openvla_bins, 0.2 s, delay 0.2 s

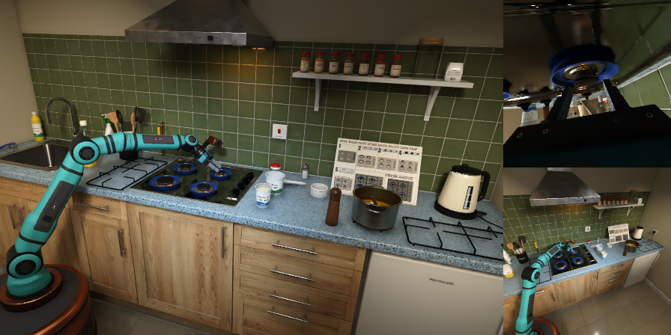R -198 3 1894, 74 65 16, 11 -35 93, 58. Base. Camera 720, 3 -93 -36

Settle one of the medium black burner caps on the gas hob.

82 122 122 125 108 143 135 128 128 128
